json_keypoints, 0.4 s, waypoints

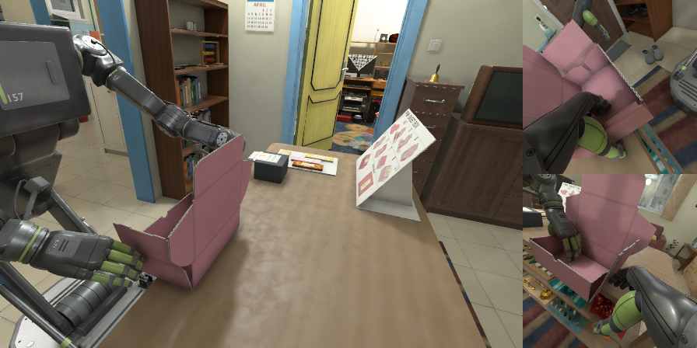R 442 -178 825, 9 43 -90, 96 22 20, 80, tips 15 -1 125, 21 93 125, 4 95 125, -12 96 121, -28 96 106. L 526 66 790, 1 7 -100, 6 100 7, 81, tips 16 0 126, 21 -96 126, 5 -96 125, -12 -92 121, -27 -93 108. Base. Camera 820 -457 1240, -25 85 -45, 95 31 5
{"right": {"points": [432.0, -230.1, 932.7, 394.4, -189.4, 815.0, 490.2, -167.3, 834.8], "thumb": [15.0, -1.3, 124.7], "index": [20.7, 93.1, 125.5], "middle": [3.8, 94.9, 125.3], "ring": [-12.2, 95.7, 121.4], "little": [-28.2, 96.4, 106.4]}, "left": {"points": [524.4, 58.1, 909.7, 528.9, 116.1, 793.4, 523.0, 16.0, 786.7], "thumb": [15.7, -0.5, 125.9], "index": [21.2, -96.4, 126.1], "middle": [4.5, -95.6, 124.6], "ring": [-12.3, -92.2, 121.4], "little": [-27.3, -93.5, 107.6]}, "base": [0.0, 0.0, 0.000]}

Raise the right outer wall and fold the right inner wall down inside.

{"right": {"points": [446.9, -204.6, 983.1, 410.8, -184.3, 859.5, 503.2, -147.0, 880.6], "thumb": [15.4, -0.5, 124.5], "index": [20.9, 96.3, 125.2], "middle": [3.7, 95.4, 125.3], "ring": [-12.2, 95.6, 121.4]}, "left": {"points": [523.3, 54.7, 898.9, 527.0, 115.7, 784.7, 521.4, 19.1, 774.4], "thumb": [14.9, -1.0, 126.3], "index": [21.2, -95.3, 126.3], "middle": [4.0, -92.6, 125.2], "ring": [-12.4, -92.7, 121.4], "little": [-27.8, -94.6, 107.8]}, "base": [0.8, 0.0, 0.000]}
